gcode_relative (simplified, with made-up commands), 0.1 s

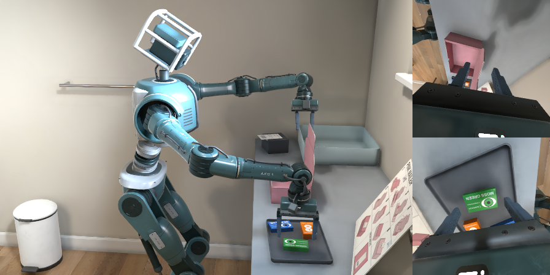R 535 -434 851, 0 1 -100, -100 6 0, 99. L 609 179 1031, 2 -37 -93, 100 5 1, 50. Base. Camera 389 -1756 1599, -10 95 -31, 99 11 0

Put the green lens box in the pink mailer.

T1 G91 G1 X0.8 Y0.2 Z-8.9
